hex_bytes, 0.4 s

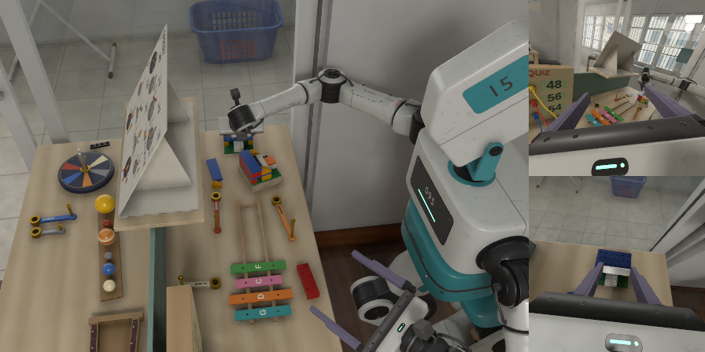R -77 1100 1238, -5 77 64, 100 0 8, 63. L 145 897 555, -71 7 70, 63 -38 68, 128. Base. Camera 1165, 0 72 69, 100 0 0

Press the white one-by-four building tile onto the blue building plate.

87BB2586A8044A77EB962800800800800800800000800800800
